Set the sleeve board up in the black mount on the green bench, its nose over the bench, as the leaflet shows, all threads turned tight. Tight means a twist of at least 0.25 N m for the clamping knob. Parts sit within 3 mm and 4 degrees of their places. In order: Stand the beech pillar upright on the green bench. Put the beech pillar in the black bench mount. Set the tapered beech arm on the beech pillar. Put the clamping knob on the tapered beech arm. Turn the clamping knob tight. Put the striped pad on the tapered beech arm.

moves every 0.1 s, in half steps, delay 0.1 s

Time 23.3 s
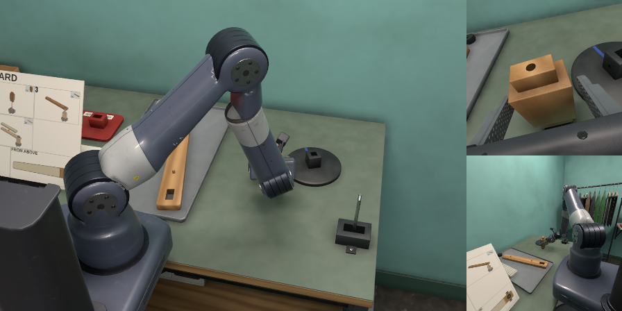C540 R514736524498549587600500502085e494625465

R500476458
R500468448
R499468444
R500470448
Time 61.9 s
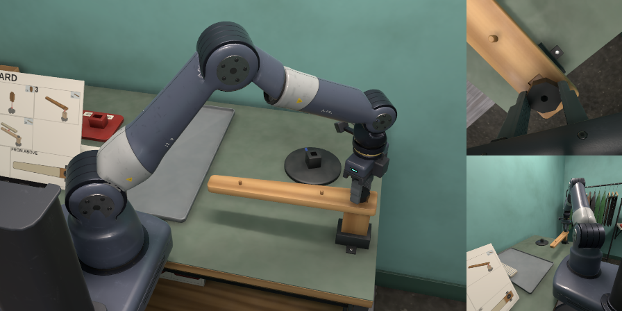C540 R563717470500600500576500565038e491617454

R499498498503608500500
R499498498503608500500
R499498498503606500500
R499498498503608500500
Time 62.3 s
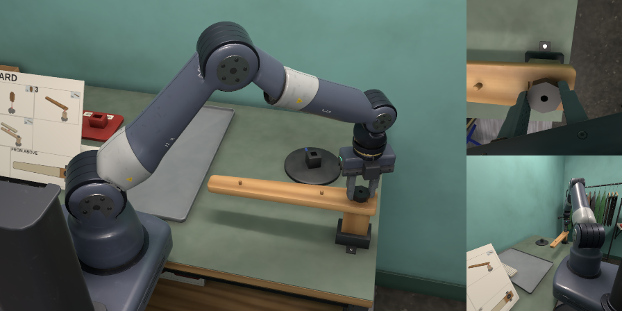C540 R563717470500600500600500491038e491617454

R499498498503606500500
R499498498502606499500
R499498498502608499500
R499498498503606500500
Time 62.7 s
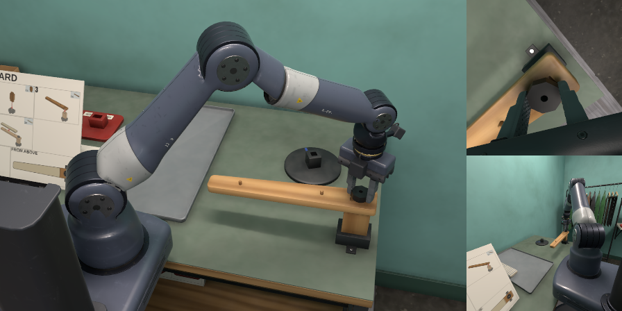C540 R563717470500600500564500423038e491617454

R499498498502606499500
R498498497502608499500
R498498497502608499500
R498498497502608499500
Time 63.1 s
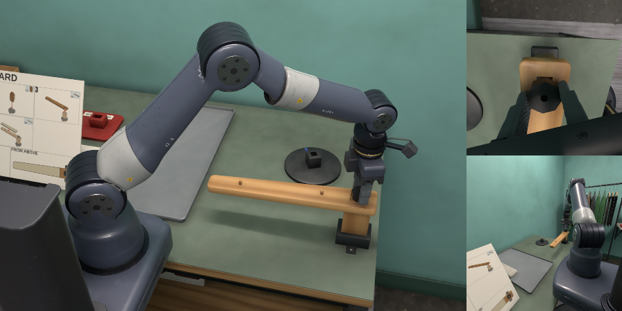C540 R563717470500600500490500400038e491617454

R498498497502608499500
R498498497502606499500
R498498497502606499500
R498498497502606499500
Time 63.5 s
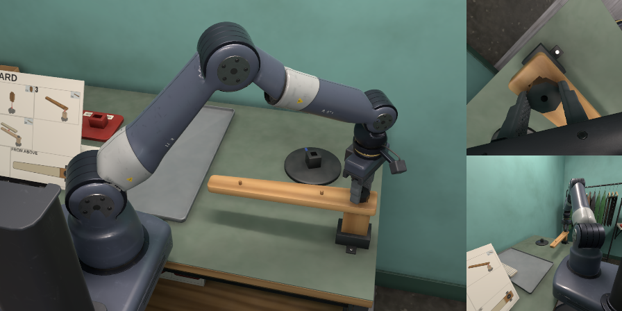C540 R563717470500600500422500437038e491617454

R496498498502608499500
R496498498502608499500
R496498498502606499500
R496498498502606499500
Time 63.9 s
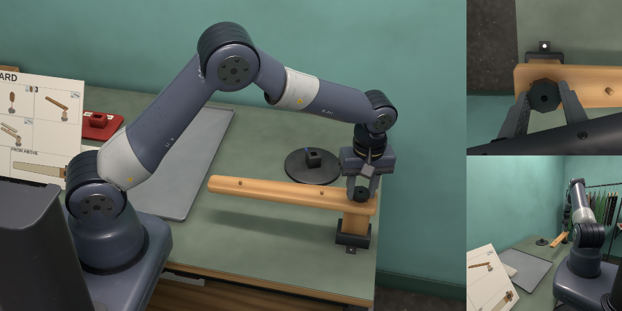C540 R563717470500600500401500512038e491617454

R496500498500606500500
R496500498500606500500
R496500498500600500500
R496498498500564500500
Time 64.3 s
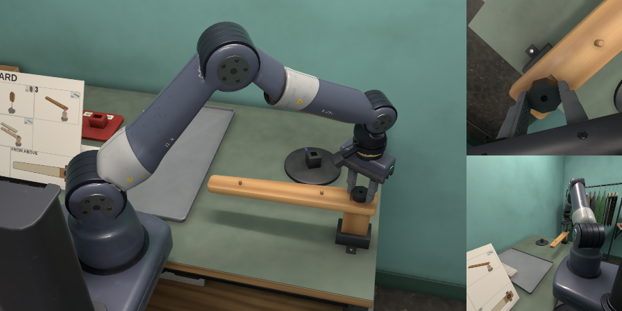C540 R563718470500600500437500578038e491617454

hold
hold
hold
R497498500500500500500
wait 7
R497498500500500500513
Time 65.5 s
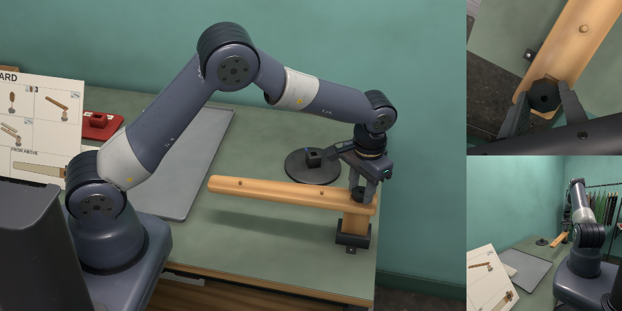C540 R563718470500600500446500584038e491617454

hold
hold
hold
R500498500500490500500
